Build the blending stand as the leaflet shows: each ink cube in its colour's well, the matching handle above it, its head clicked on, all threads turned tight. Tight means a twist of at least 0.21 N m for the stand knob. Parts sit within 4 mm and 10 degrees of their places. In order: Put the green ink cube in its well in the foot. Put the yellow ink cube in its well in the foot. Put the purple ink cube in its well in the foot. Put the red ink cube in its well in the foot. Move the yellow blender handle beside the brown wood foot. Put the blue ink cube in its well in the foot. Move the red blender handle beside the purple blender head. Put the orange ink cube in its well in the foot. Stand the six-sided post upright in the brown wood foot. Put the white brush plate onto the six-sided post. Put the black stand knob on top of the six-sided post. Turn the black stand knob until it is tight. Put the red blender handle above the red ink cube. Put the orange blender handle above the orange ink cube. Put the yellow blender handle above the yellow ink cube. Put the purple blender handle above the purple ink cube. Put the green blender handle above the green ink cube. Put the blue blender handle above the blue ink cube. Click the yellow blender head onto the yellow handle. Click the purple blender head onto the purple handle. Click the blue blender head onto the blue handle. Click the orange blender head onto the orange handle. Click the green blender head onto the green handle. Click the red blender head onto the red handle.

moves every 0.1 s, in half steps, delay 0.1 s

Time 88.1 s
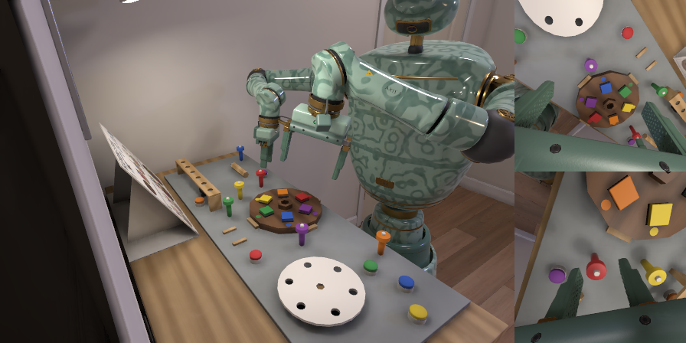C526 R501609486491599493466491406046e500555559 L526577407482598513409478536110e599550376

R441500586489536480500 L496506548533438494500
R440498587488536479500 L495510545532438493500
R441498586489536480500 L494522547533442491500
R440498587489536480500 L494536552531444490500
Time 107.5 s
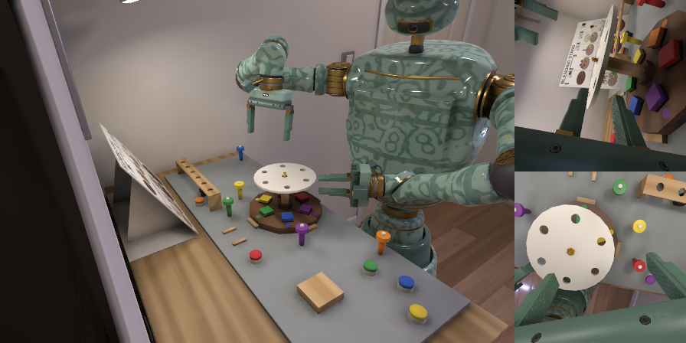C526 R502575459490599491415496553105e491547529 L538606436402505519506600504031e613565367

R432498511505446521479e501518516 L454514398515458474500
R453498512507438525500e501516516 L460510395520454475500
R462498513508434527500e503518517 L469506394524450475500
R464498514510432528500e504528519 L478502395527450475500
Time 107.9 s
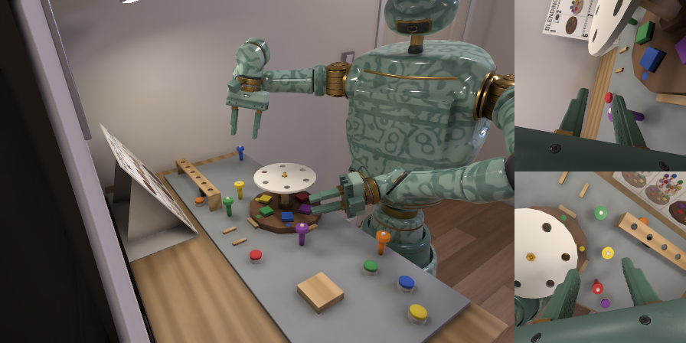C526 R487575461480597489403482517053e491551534 L529609415403523492521596519031e616562365

R464498514511432527500e505536518 L487498399529448476500
R464498514511434527500e506540516 L494494403530446477500
R465498515515436527500e507538515 L502488416535446478500
R464498517521438529500e506528516 L510484432540446481500
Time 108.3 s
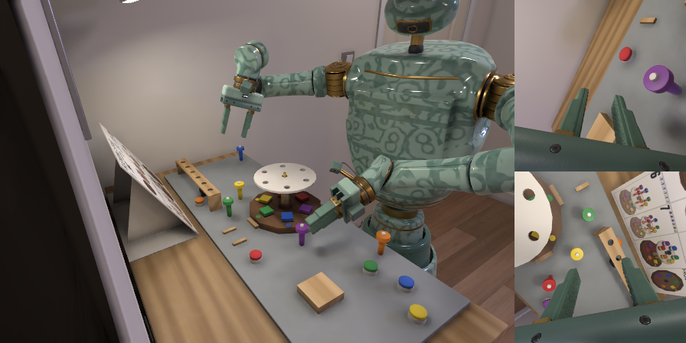C526 R479574464468593482412464468053e492558537 L525609393418544465525584547031e617557364

R464496517522438532500e507520515 L516480448540448484500
R465498515522438532500 L520480463542450485500
R468500515525438531500 L523472477545452485500
R471508514525440531500 L525468493548452487500
